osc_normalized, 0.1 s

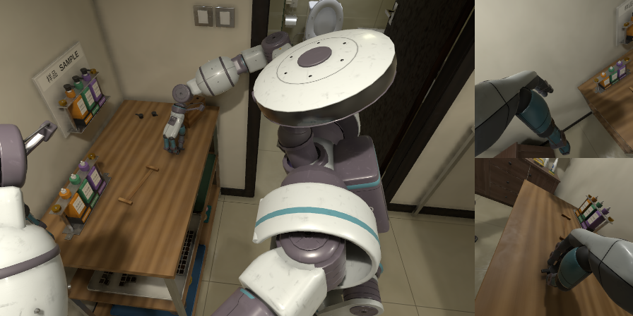R 621 -417 844, 0 0 -100, 34 94 0, 19, tips 22 35 153, 34 75 155, 9 75 155. L 608 307 1306, 0 0 -100, -100 0 0, 119, tips 21 14 152, 30 -130 154, 6 -130 154. Base. Camera 157 497 1761, 14 -70 -70, -98 -20 1

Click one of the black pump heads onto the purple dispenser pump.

[0.000, 0.000, 0.008, 0.000, 0.000, 0.000, 0.88, 0.012, 0.078, -0.018, -0.005, -0.032, -0.010, -0.006, -0.032, -0.011, 0.000, 0.000, 0.000, 0.000, 0.000, 0.000, -1.00, 0.000, 0.000, 0.000, 0.000, 0.000, 0.000, 0.000, 0.000, 0.000, 0.000, 0.000, 0.000]
